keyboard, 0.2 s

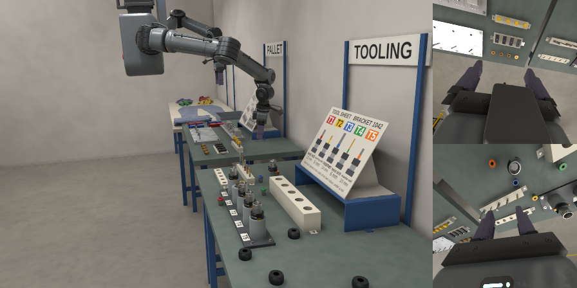R 194 385 1654, -11 98 15, -20 13 -97, 46. L 11 160 2173, 0 100 0, 17 0 -99, 94. Base. Camera 1446, -1 25 97, 100 5 0

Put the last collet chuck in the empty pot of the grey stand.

R> d24 r11 s17 k4 q2 l3
